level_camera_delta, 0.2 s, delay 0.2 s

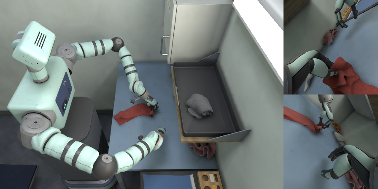R 80 1009 506, 4 100 7, 50 -8 86, 40, tips 12 13 104, 17 66 105, 4 66 105. L 52 1023 712, 13 99 -4, -91 13 39, 1, tips 14 -30 105, 18 -44 106, 3 -42 106. Base. Camera 1072, -2 77 63, 100 2 0

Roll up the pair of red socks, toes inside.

R500500500500500500501t500500500 L498494501491494478499t505462478i496528484m502514492 B500500500
